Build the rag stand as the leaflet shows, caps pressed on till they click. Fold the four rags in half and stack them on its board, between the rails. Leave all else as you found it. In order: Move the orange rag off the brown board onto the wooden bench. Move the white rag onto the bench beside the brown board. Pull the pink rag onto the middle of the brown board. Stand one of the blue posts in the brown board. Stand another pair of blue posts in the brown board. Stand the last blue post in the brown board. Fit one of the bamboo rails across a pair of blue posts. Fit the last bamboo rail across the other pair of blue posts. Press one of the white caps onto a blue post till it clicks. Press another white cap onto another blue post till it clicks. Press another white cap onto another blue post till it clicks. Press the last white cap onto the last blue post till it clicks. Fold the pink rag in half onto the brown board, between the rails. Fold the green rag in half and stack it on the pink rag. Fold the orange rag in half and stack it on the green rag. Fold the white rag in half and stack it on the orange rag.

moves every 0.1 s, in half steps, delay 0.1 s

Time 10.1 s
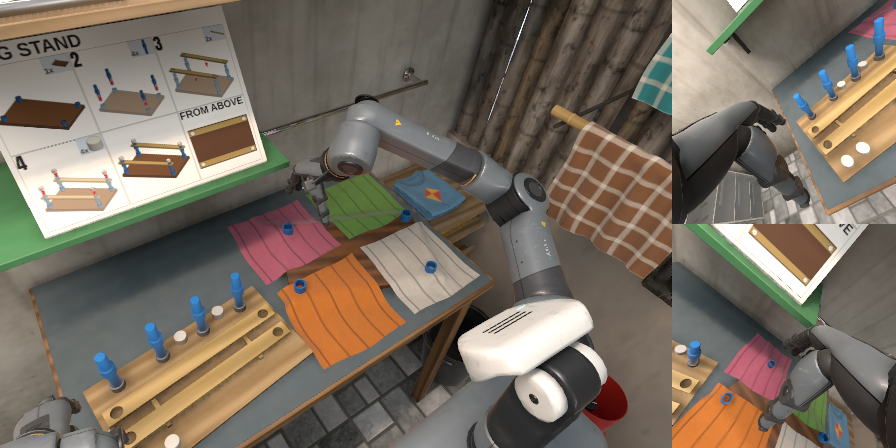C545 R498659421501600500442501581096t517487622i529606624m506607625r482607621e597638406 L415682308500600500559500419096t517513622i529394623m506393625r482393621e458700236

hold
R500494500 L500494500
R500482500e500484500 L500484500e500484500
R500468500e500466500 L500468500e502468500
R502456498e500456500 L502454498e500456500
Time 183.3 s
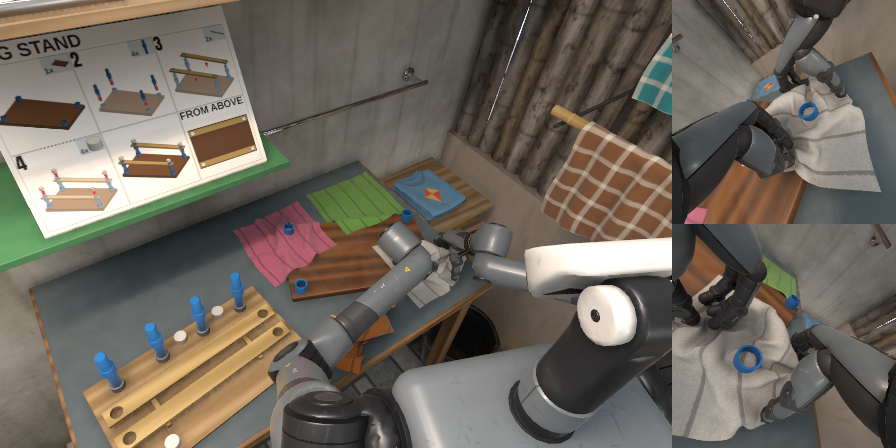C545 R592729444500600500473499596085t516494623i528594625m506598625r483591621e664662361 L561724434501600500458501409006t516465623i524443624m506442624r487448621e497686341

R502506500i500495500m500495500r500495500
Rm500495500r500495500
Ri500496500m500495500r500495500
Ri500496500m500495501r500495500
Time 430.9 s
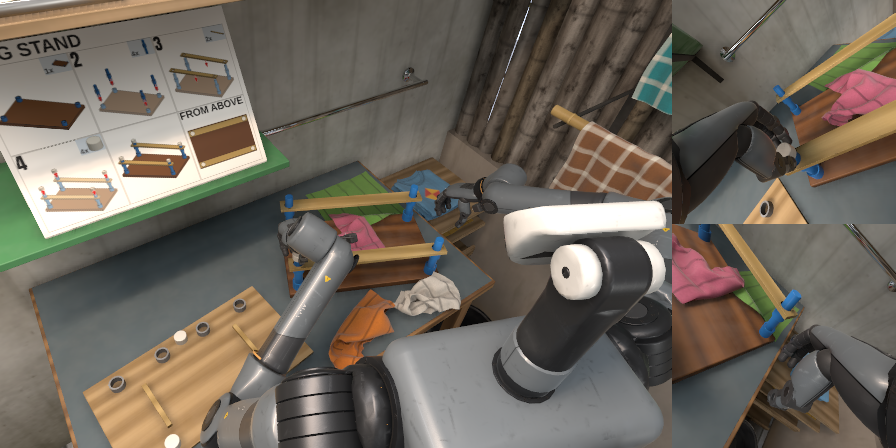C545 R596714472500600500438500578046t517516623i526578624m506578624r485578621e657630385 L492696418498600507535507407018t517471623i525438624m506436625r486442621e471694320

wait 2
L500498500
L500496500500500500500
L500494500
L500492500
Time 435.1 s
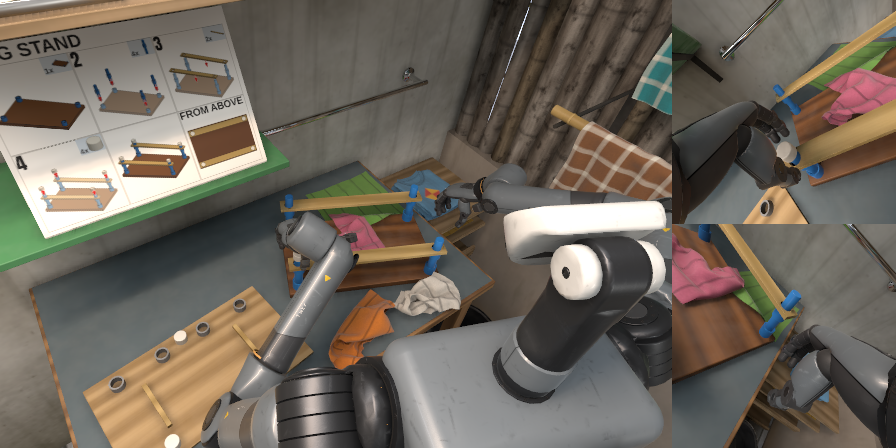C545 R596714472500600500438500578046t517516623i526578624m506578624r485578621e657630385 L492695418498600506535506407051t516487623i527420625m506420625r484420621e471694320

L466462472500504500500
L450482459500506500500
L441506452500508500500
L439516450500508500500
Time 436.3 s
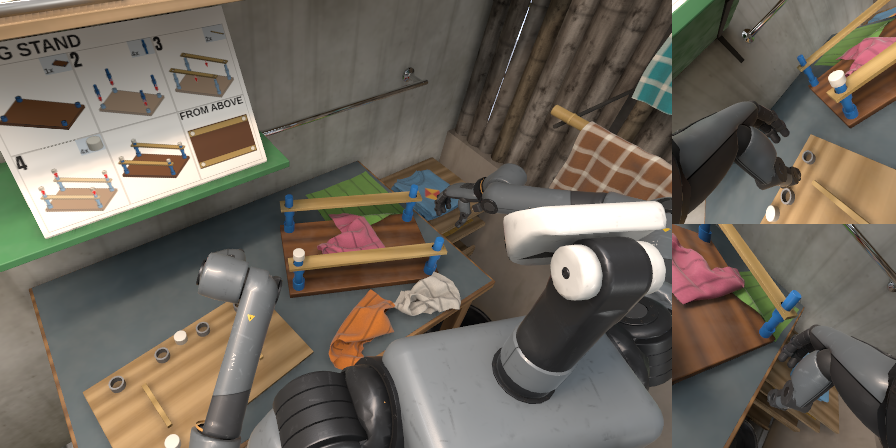C545 R596714472500600500438500578046t517516623i526578624m506578624r485578621e657630385 L459696391499600507521507402051t516487623i527420625m506420625r484420621e465692285

L437542474500504500500
L439548480500504502500
L441552482
L441552484500502500500
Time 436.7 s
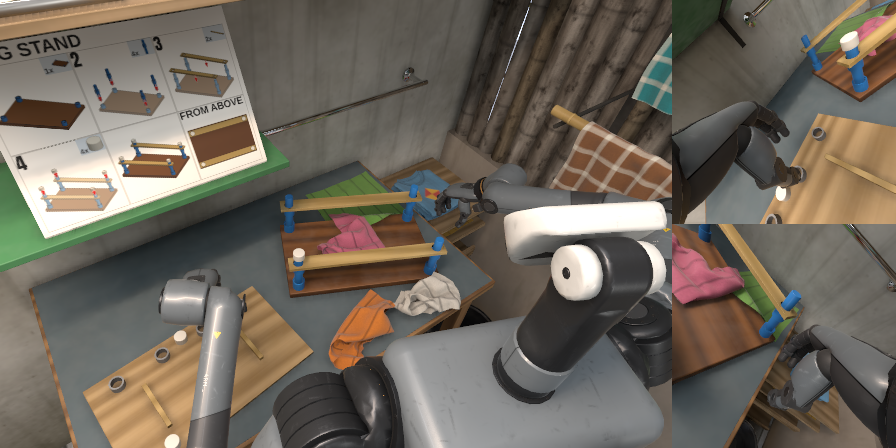C545 R596714472500600500438500578046t517516623i526578624m506578624r485578621e657630385 L445705385499600507517507402051t516487623i527420625m506420625r484420621e466690276

L443550484500504500500
L447546485
L455540487500502500500
L467530490
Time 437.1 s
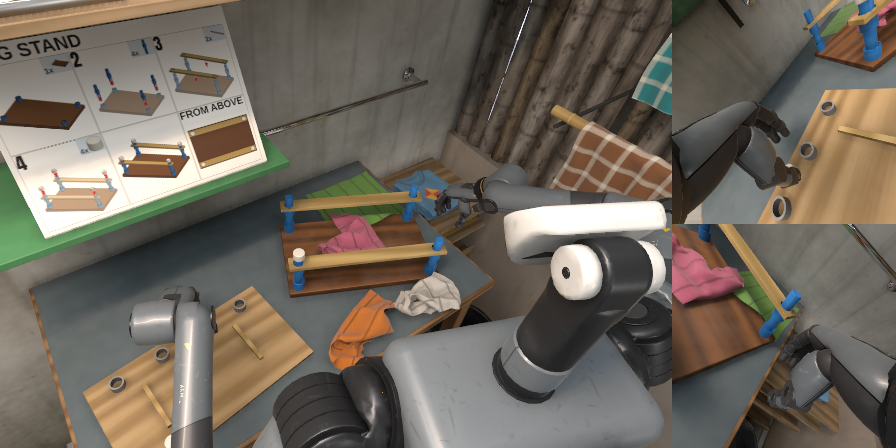C545 R596714472500600500438500578046t517516623i526578624m506578624r485578621e657630385 L433716381499600507514507401051t516487623i527420625m506420625r484420621e466689273

L476520493
L488510495
L496504500
hold
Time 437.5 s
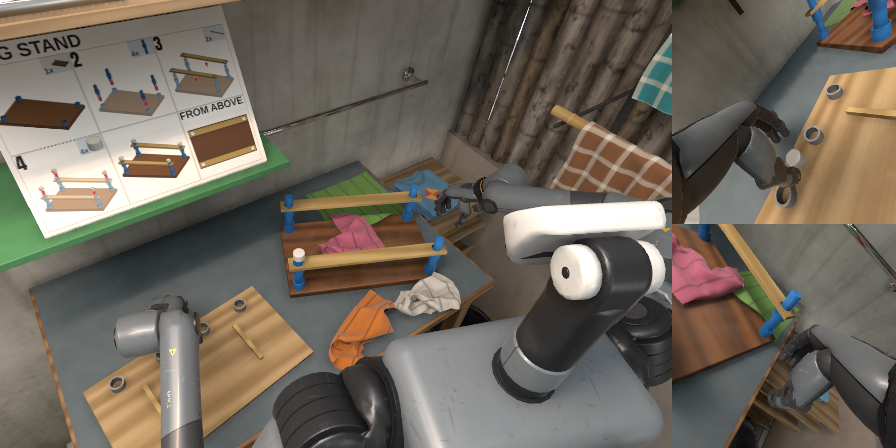C545 R596714472500600500438500578046t517516623i526578624m506578624r485578621e657630385 L428720379499600507514507401051t516487623i527420625m506420625r484420621e466688272

hold
hold
L500504498
L500508498
L500510500
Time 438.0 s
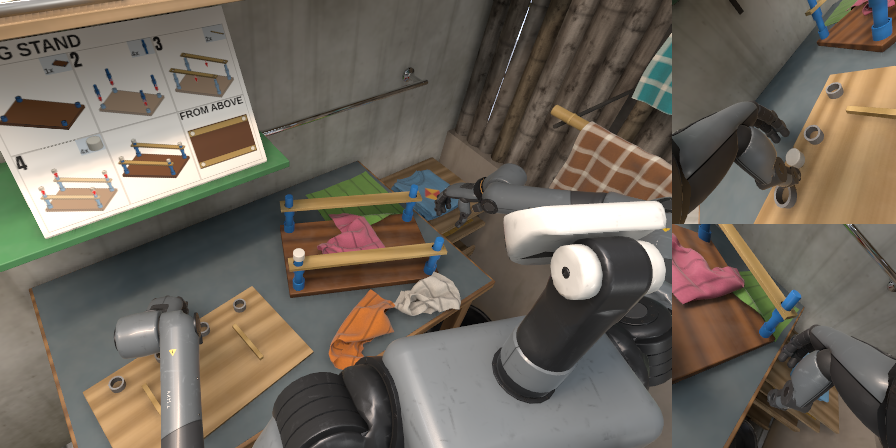C545 R596714472500600500438500578046t517516623i526578624m506578624r485578621e657630385 L428721379499600507514507401051t516487623i527420625m506420625r484420621e466688272

L500510500
L500512500
L500512500
L500510500
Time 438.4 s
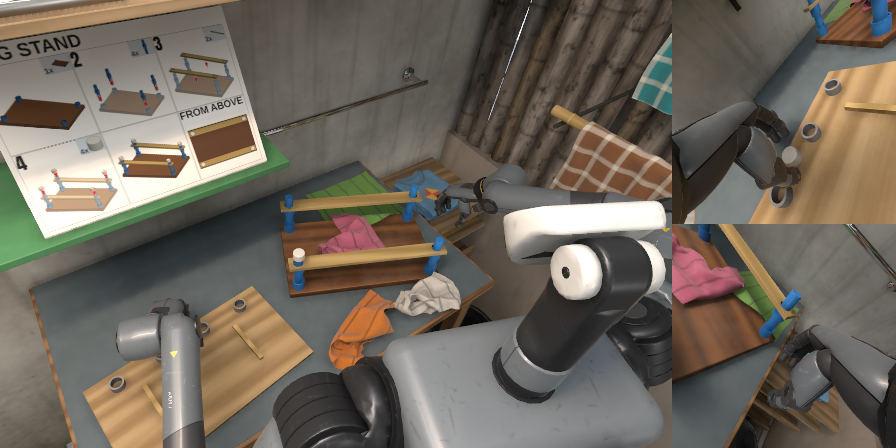C545 R596714472500600500438500578046t517516623i526578624m506578624r485578621e657630385 L428724380499600507514507401051t516487623i527420625m506420625r484420621e467689272

L500510500500502500500
L500510500
L500508500
hold
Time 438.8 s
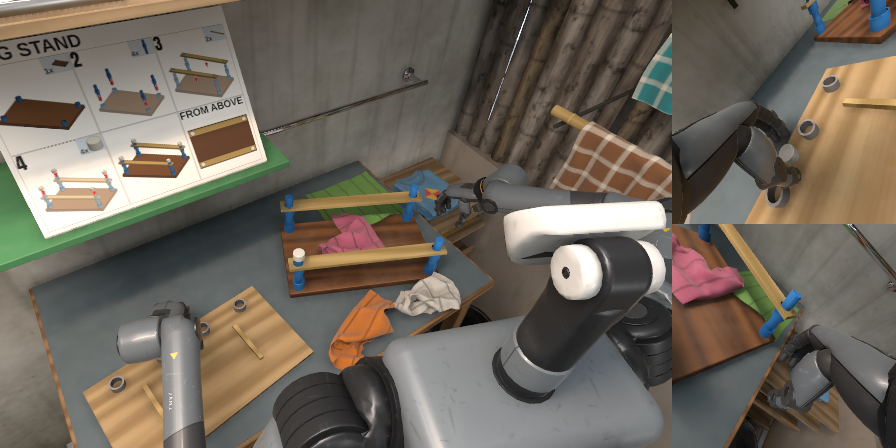C545 R596714472500600500438500578046t517516623i526578624m506578624r485578621e657630385 L428726380499600507513507401051t516487623i527420625m506420625r484420621e467689272

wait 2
Lt501494500i500505500m500506500r500505500
hold
Li500505500m500506500r500505500
Lt500496500i500505500m500506500r500505500
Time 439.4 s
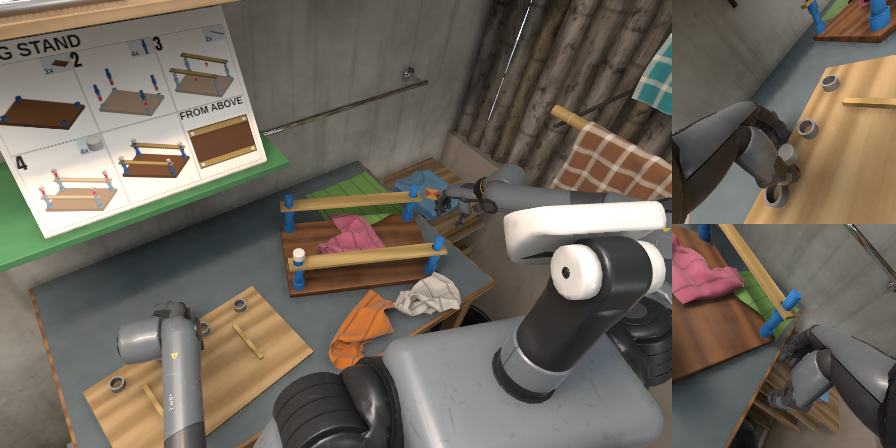C545 R596714472500600500438500578046t517516623i526578624m506578624r485578621e657630385 L428726380499600507513507401043t517483623i526424625m506424625r485423621e467689272

Lt500497500i500505500m500506500r500505500
Lt500497500i500505500m500506500r500505500
Lt500496500i500505500m500506500r500505500
Lt500496500i500505500m500506500r500505500
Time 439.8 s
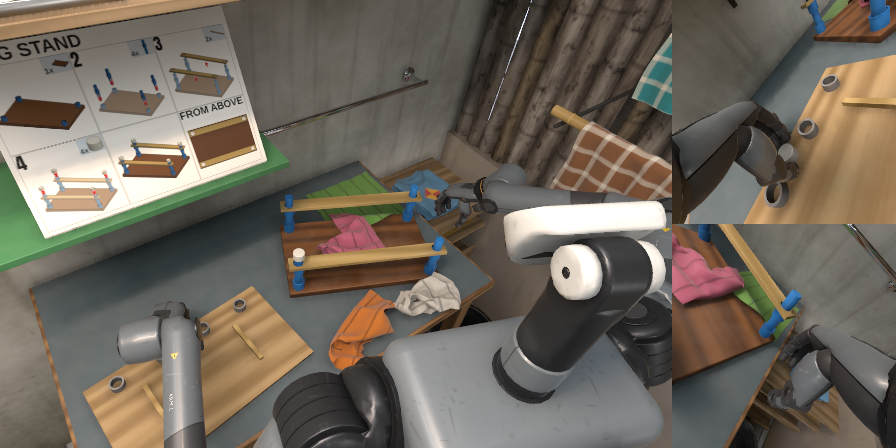C545 R596714472500600500438500578046t517516623i526578624m506578624r485578621e657630385 L428726380499600507513507401032t517479623i526430625m506431625r485429621e467689272

Lt500496500i499505500m500506499r500505500
Lt500496500i499505500m500506499r500505500
Lt500501500i499506500m500501500r500505500
Li499506500r500505500
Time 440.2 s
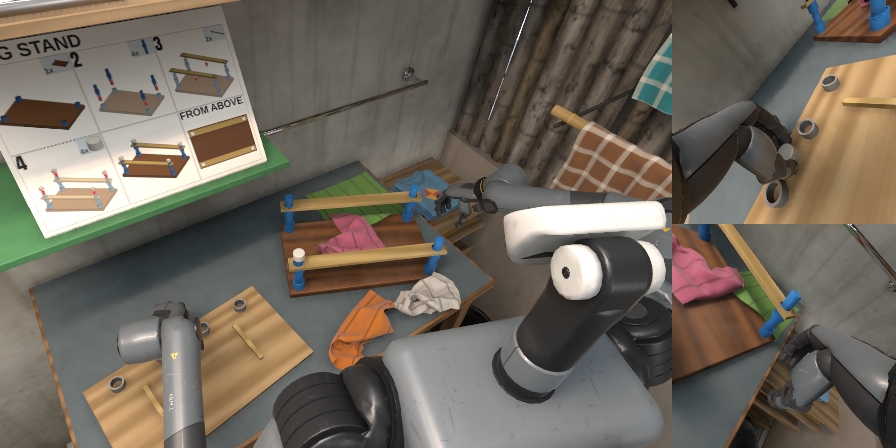C545 R596714472500600500438500578046t517516623i526578624m506578624r485578621e657630385 L428726380499600507513507401023t517476624i525436625m506437625r486435621e467689272

Lt500489498i500505499m500503499r501506500
Lt502477494i499508496m500506497
Lt502482496i500505497m500504498
Lt502483496i499508497m500505498
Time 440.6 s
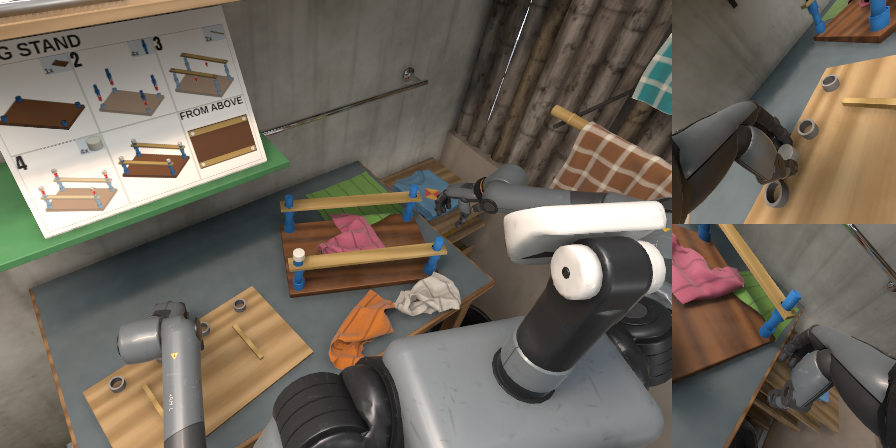C545 R596714472500600500438500578046t517516623i526578624m506578624r485578621e657630385 L428726380499600507513507401020t516475623i525438625m506438625r486442621e467689272

Lt502482495i499510497m500507497
L502492498t502480494i499511496m500508497
L502476498t503479494i499512496m500509497r500501500
L506458498500498502500
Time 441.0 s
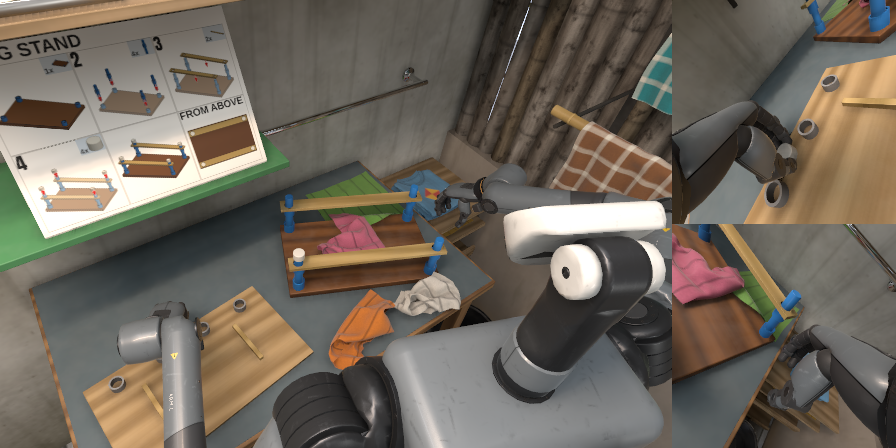C545 R596714472500600500438500578046t517516623i526578624m506578624r485578621e657630385 L428726379499600507513507401019t516473623i525438624m506437625r487443621e467689272

L516440501500496502500
L530432504500494500500
L544436509500490498500
L549442513498488500500t503477493i499513496m500510497
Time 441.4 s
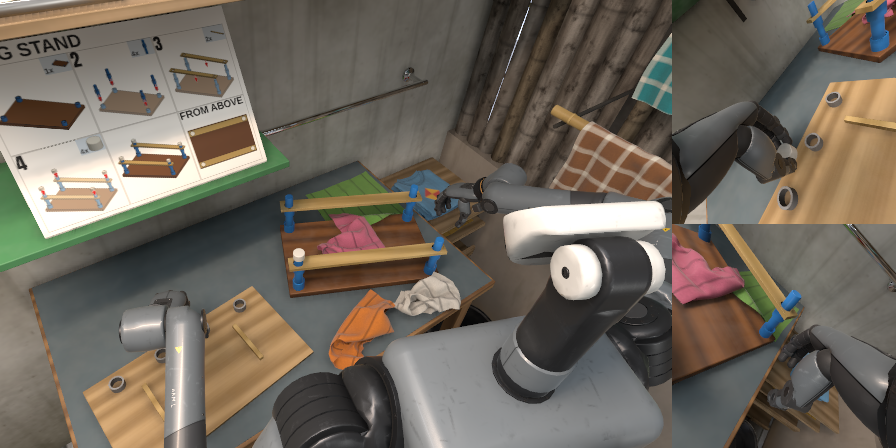C545 R596714472500600500438500578046t517516623i526578624m506578624r485578621e657630385 L431714380498600507516507402019t517473623i525438624m506438625r487444621e466688272

L553444515498488500500t504474491i499514495m500511496
L553446515500488500500t504471489i499516494m500512495
L555446513500488500500
L555446513500486500500t504472490
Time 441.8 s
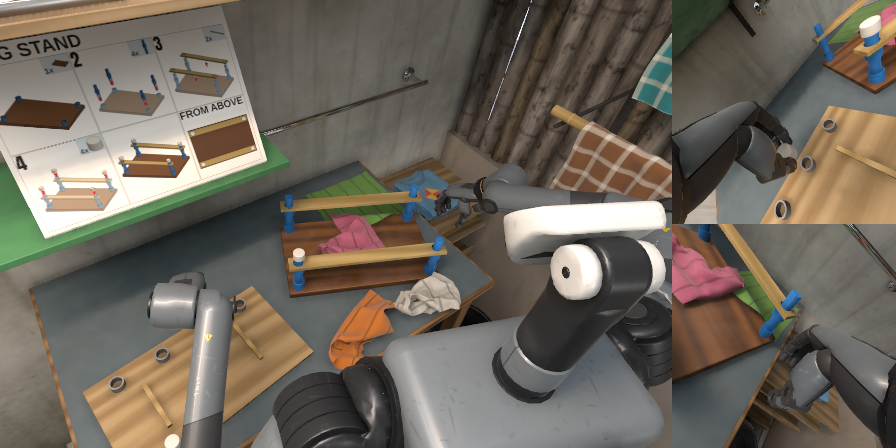C545 R596714472500600500438500578046t517516623i526578624m506578624r485578621e657630385 L442701383498600507525507403018t517473623i525438624m506438625r487444621e465689275

L555446517500486500500
L557454524500486500500
L560468534500484500500
L562480542500482498500
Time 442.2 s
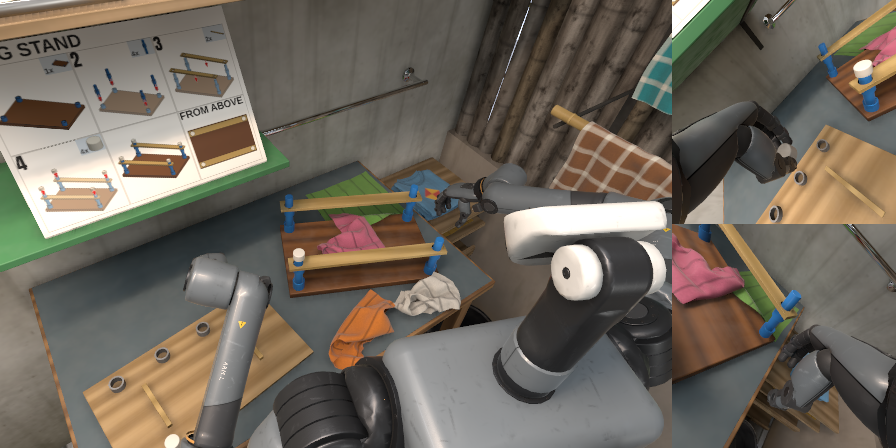C545 R596714472500600500438500578046t517516623i526578624m506578624r485578621e657630385 L456689388496600507537508407018t517472623i525439624m506438625r487444621e462691287

L561490546498482498500
L561494548498484500500
L561496550500484500500
L561496550502482500500
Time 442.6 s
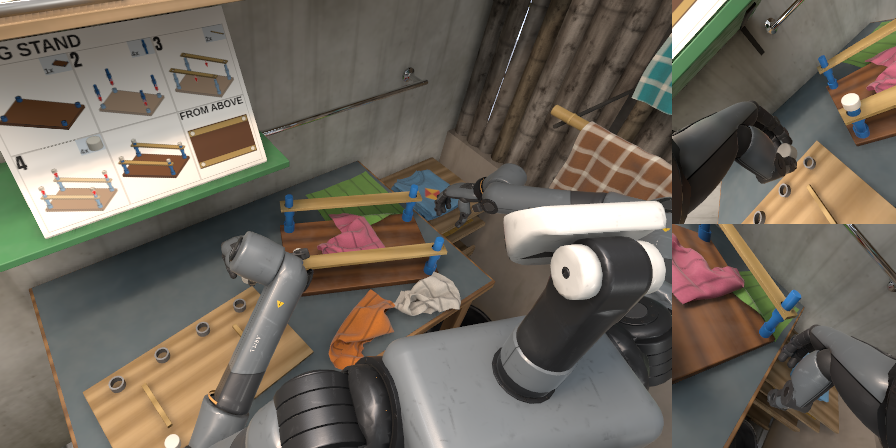C545 R596714472500600500438500578046t517516623i526578624m506578624r485578621e657630385 L468687397496600505548507412018t517472623i525439624m506438625r487444621e462691300

L561496548500482500500
L561496548500482500500
L561496550500484500500
L561496550500484498500
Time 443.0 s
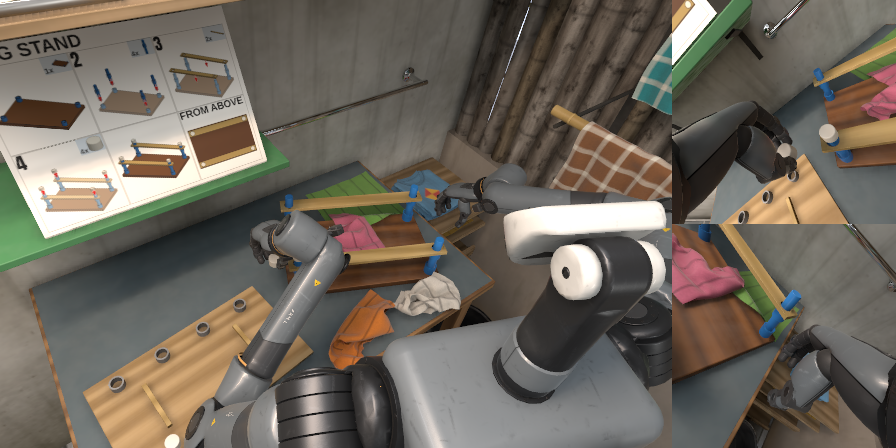C545 R596714472500600500438500578046t517516623i526578624m506578624r485578621e657630385 L481686408495600505560507420018t517472623i525439624m506438625r487444621e466692319

L561496548500482498500
L561496548502482500500
L561496550502482500500e570496565
L555496556500482500500e595500558
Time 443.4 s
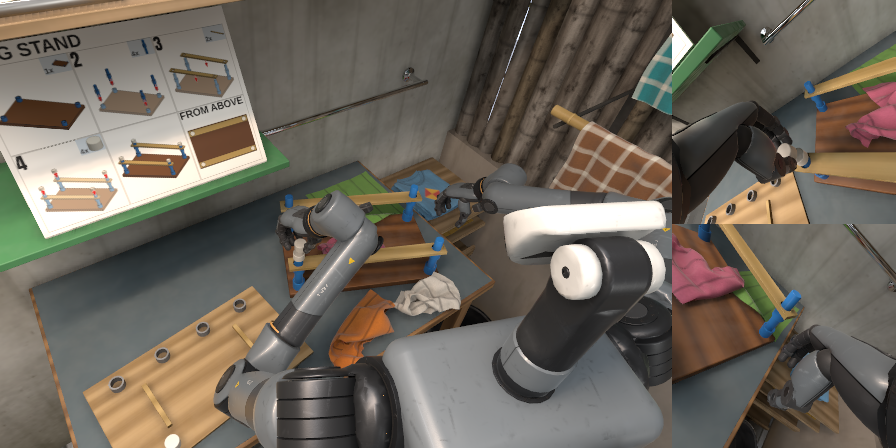C545 R596714472500600500438500578046t517516623i526578624m506578624r485578621e657630385 L496685420494600505571507430018t517472623i525439624m506438625r487444621e480690338

L542498563500480500500e581486555
L524500570502478500500
L501502572502478500500
L485502575502478500500
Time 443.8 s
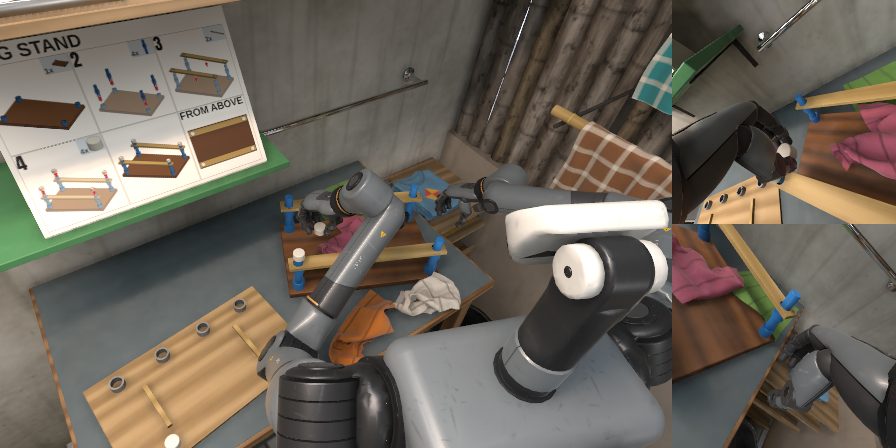C545 R596714472500600500438500578046t517516623i526578624m506578624r485578621e657630385 L504685432494600504580507440018t517472623i525439624m506438625r487444621e492687348

L477502577502478500500
L475504575502480500500
L469506572502484498500
L458506567502490498500
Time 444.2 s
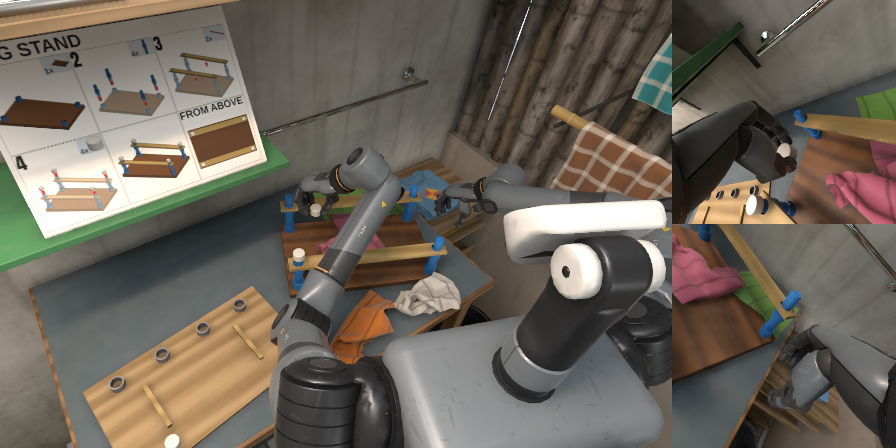C545 R596714472500600500438500578046t517516623i526578624m506578624r485578621e657630385 L500686448493600502589507454018t517472623i525439624m506438625r487444621e497677359

L446508561502494500500
L443512553
L449512545
L458512535t505472490m500513494
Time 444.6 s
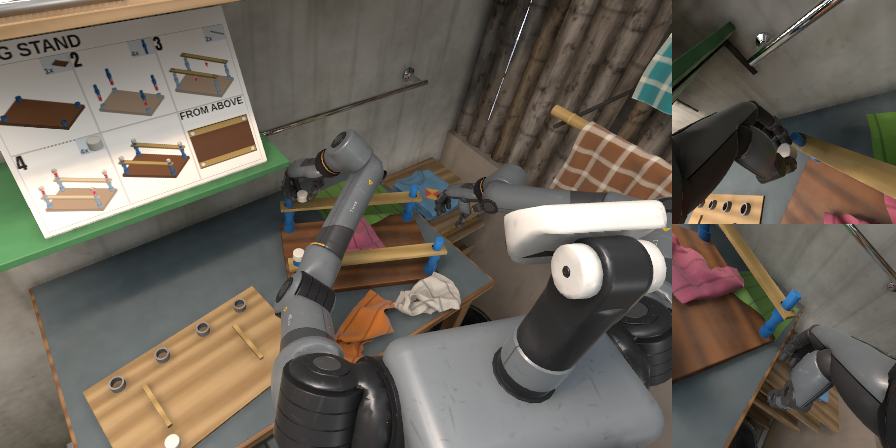C545 R596714472500600500438500578046t517516623i526578624m506578624r485578621e657630385 L491688462493600502591507459018t517472623i525439624m506438625r487444621e497667366

L468512526
L479512515
L490506505t504474491i499514495m500512494
Lt503480494i499511496m500510495
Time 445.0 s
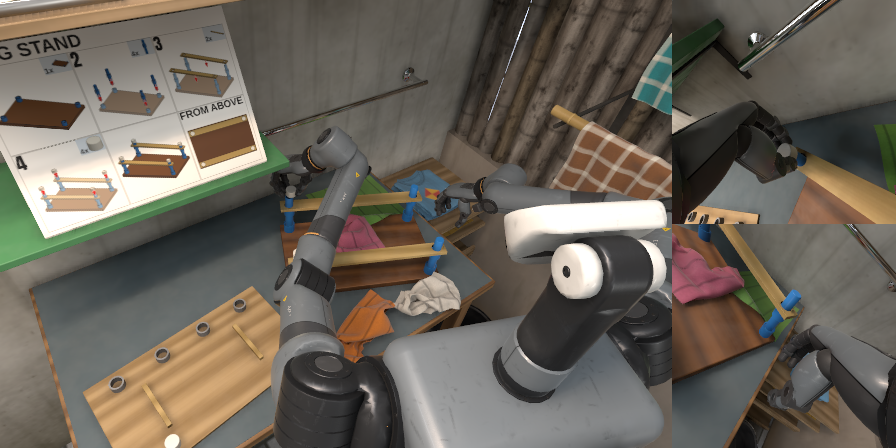C545 R596714472500600500438500578046t517516623i526578624m506578624r485578621e657630385 L484691468493600502591507459018t518473623i525439624m506438625r487444621e497663368

Lm500510496
Lt502480494
Li499511497m500509496
L498504500
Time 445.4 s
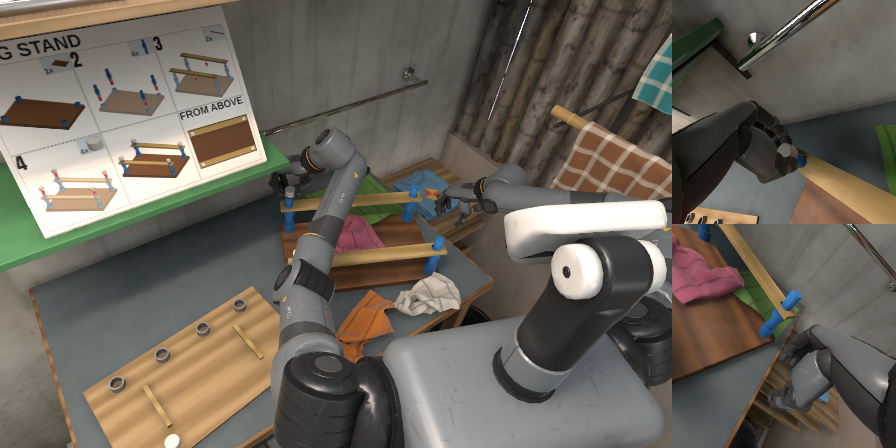C545 R596714472500600500438500578046t517516623i526578624m506578624r485578621e657630385 L484691468493600503591508459018t518473623i525438624m506438625r487444621e497663368

L498508500
L498508498
L500508498
L500506500
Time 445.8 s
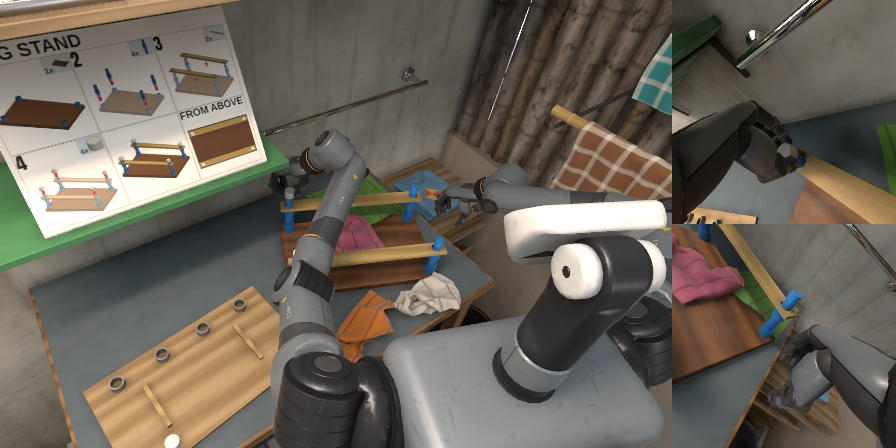C545 R596714472500600500438500578046t517516623i526578624m506578624r485578621e657630385 L484692468493600503591508459018t518473623i525438625m506438625r487444621e497663368

L500506500
L500506500
L500508500
L500508500
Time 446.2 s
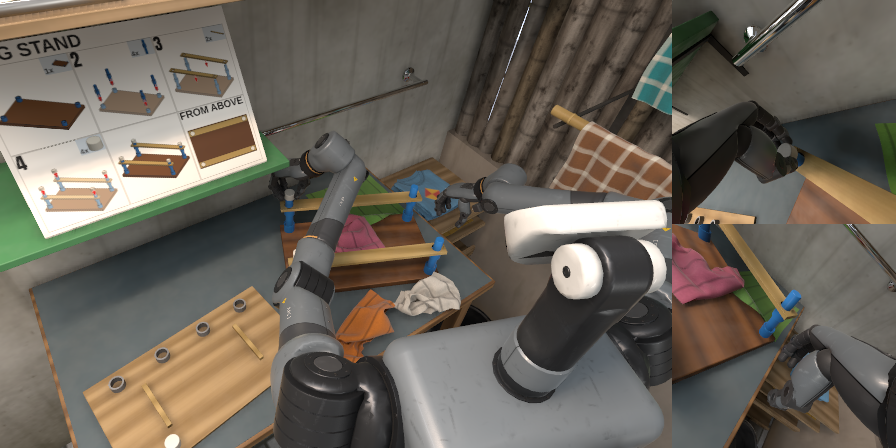C545 R596714472500600500438500578046t517516623i526578624m506578624r485578621e657630385 L484694468493600503591508459018t518473623i525438625m506438625r487444621e497664368

L500508500
L500506500t501480494
L500506500
L500508500
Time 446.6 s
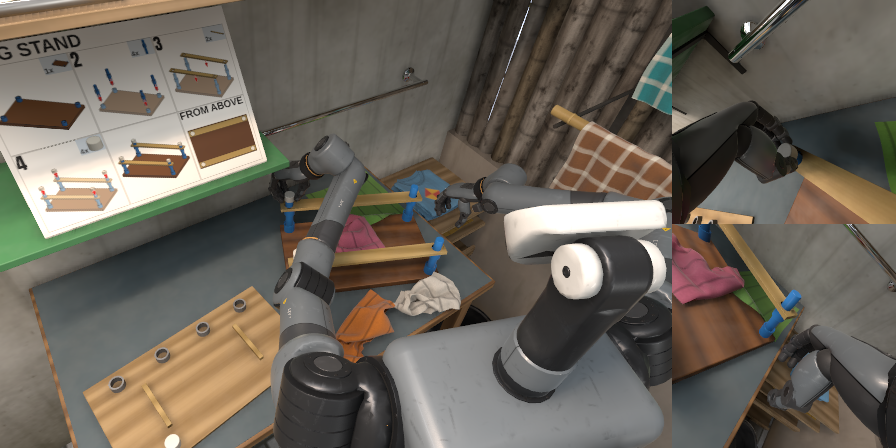C545 R596714472500600500438500578046t517516623i526578624m506578624r485578621e657630385 L484696468493600503591508459018t518473623i525438625m506438625r487444621e497664367

L500508498
L500508498
L498510500t502478493i499513495m500511495
L498512500t502475492i499515495m500512495
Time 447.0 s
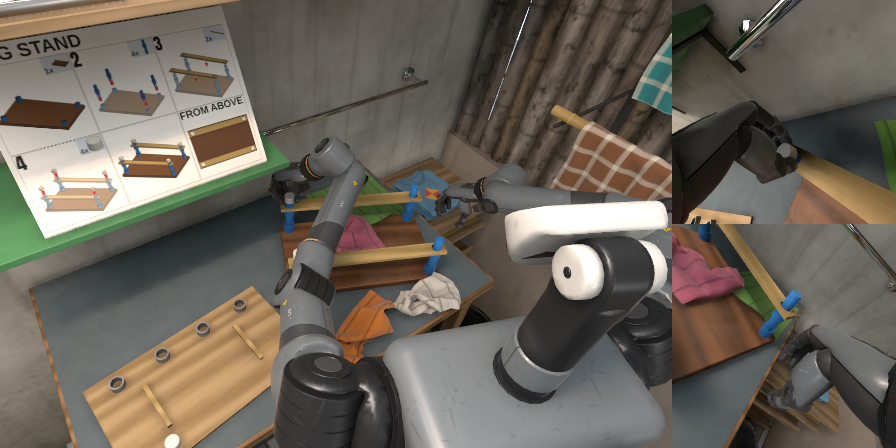C545 R596714472500600500438500578046t517516623i526578624m506578624r485578621e657630385 L484696468493600503591508459018t517473623i525438625m506438625r487444621e497665367

L498516500t503472490i499516494
L500502502500500500500
L500500500
Lm500513494
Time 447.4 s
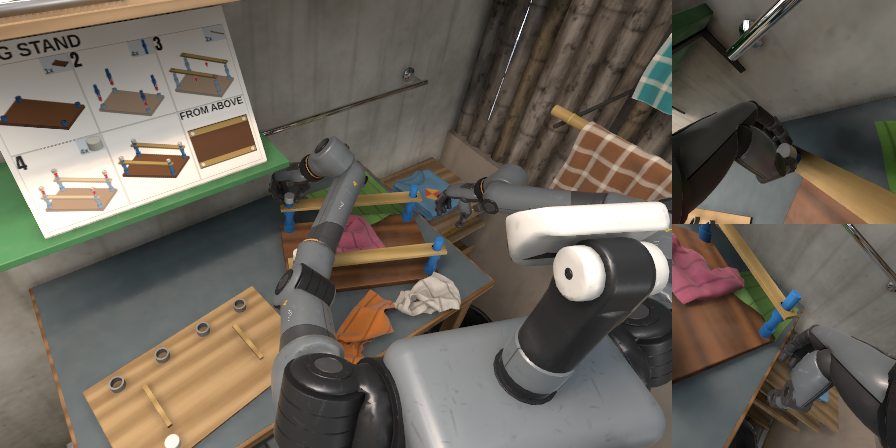C545 R596714472500600500438500578046t517516623i526578624m506578624r485578621e657630385 L484696468493600503591508459018t517472623i525439625m506438625r487444621e497665367

hold
hold
hold
Lt503474491i499515494
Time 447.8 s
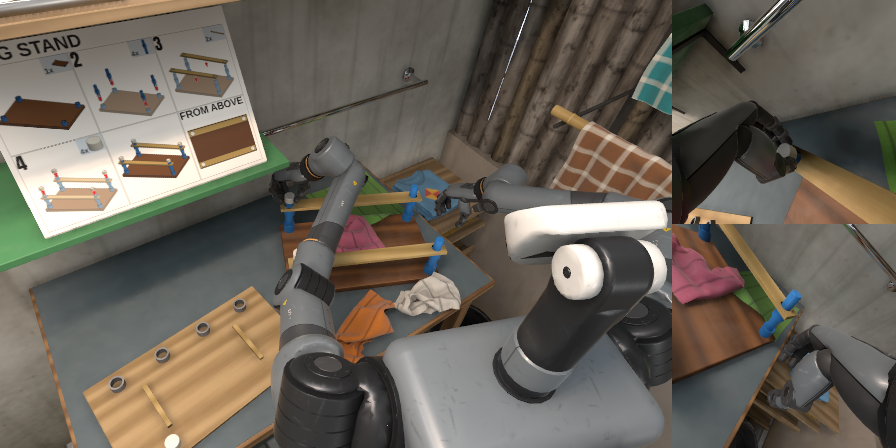C545 R596714472500600500438500578046t517516623i526578624m506578624r485578621e657630385 L484696468493600503591508459018t517472623i525439625m506438625r487444621e497665367

L498502500498500500500t501487497i499507498m500506498
Lt500501500i500499500m500500501
Lm500499500r500499500
Lt500501500i500499500m500498500r500498500
